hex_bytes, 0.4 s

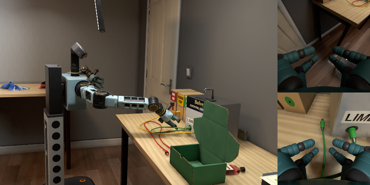R 247 492 1602, 68 64 35, 45 1 -89, 33, tips 19 -25 109, 19 25 109, -19 21 131, -19 -21 131. L -316 393 2363, 74 57 -36, -44 0 -90, 34, tips 19 25 110, 19 -25 109, -19 -21 131, -19 21 131. Base. Camera 546, 1 18 98, 100 -4 0

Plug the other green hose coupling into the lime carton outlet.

7678148C48207FB7EDB44800800800800800800800800800800800800800800800800800800B3C800800800800800800800800800800800800800800800
